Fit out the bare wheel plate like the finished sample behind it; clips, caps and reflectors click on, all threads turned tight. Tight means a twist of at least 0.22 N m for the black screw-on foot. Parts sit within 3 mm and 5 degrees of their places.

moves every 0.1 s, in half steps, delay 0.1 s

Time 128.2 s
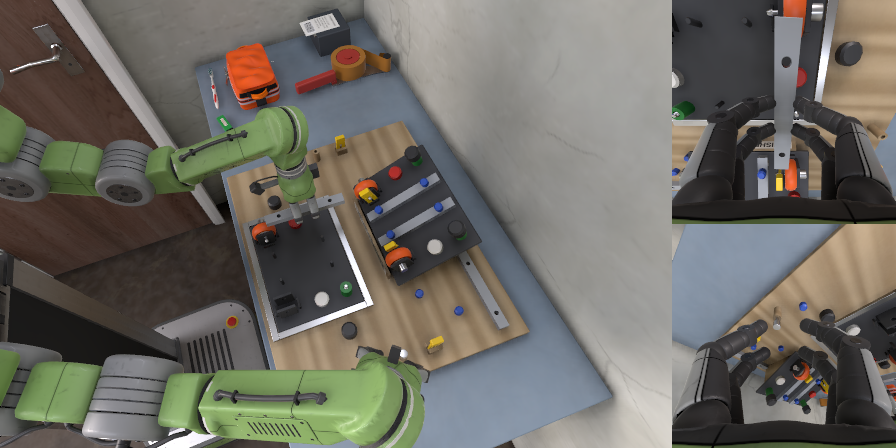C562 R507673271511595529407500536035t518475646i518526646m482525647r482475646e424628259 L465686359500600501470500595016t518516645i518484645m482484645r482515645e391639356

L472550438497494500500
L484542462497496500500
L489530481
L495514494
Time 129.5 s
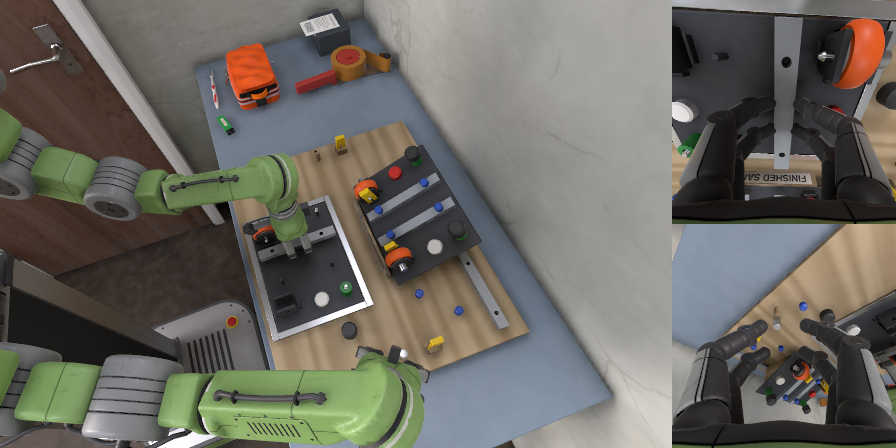C562 R507673271511595529407500536035t518475646i518526646m482525647r482475646e424628259 L460699347500600500466500594016t518516645i518484645m482484645r482515645e384645352

hold
hold
hold
L498508501
L498520501
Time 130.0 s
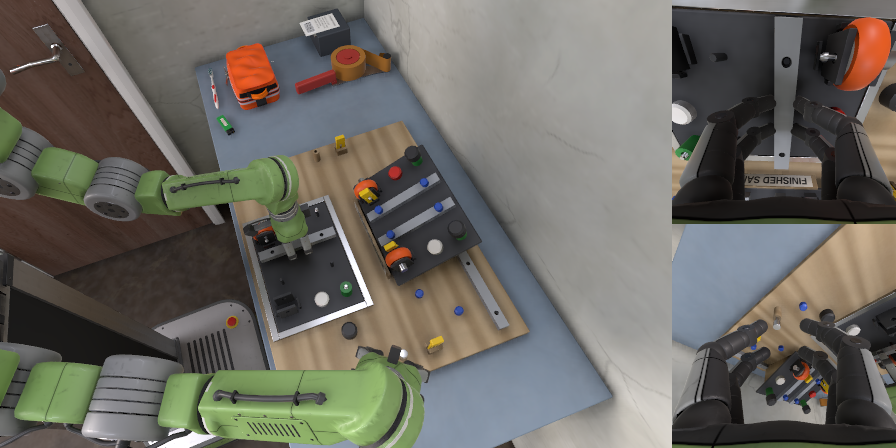C562 R507673271511595529407500536035t518475646i518526646m482525647r482475646e424628259 L460700346500600500466500594016t518516645i518484645m482484645r482515645e384645352

L498522501
L497514500
hold
L497500500
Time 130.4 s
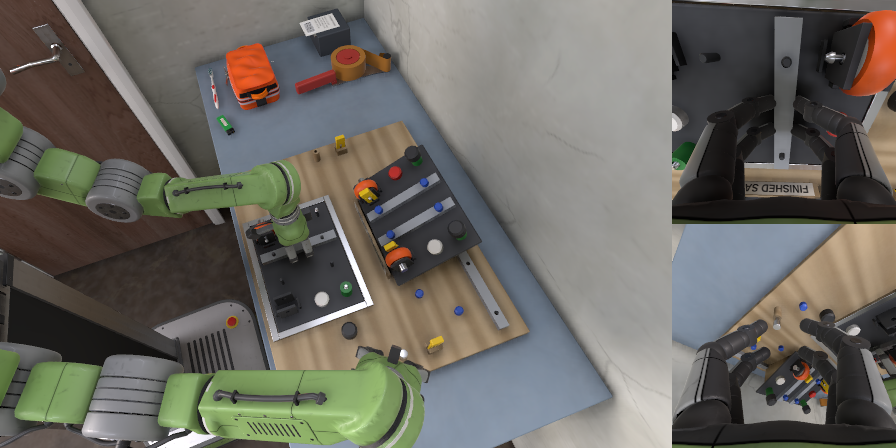C562 R507673271511595529407500536035t518475646i518526646m482525647r482475646e424628259 L461704346500600500466500594016t518516645i518484645m482484645r482515645e383646352

hold
L498500501
Lt500486494i500522490m500522490r500478490
Lt500495498i500508497m500508497r500492497
Lt500501500i500499500m500499500r500501500
Lt500501500i500499500m500499500r500501500
Lt500501500i500499500m500499500r500501500
Lt500502500i500498500m500498500r500502500
Lt500502500i500498500m500498500r500502500
Lt500502500
Li500497500m500498500r500503500
